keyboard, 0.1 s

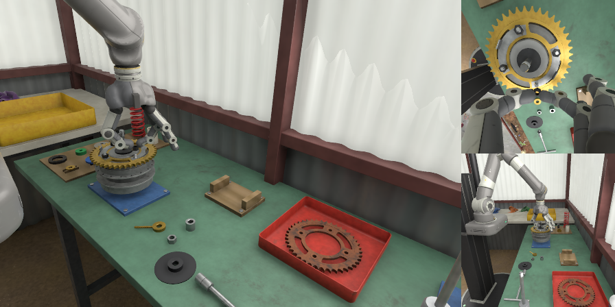R -233 337 718, 1 100 0, 87 0 50, 6, tips 0 -17 159, 30 94 176, 0 12 161, -30 95 176. Base. Camera 1243, 2 44 90, 100 -5 0

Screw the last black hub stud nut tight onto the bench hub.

> a1 f1 x6
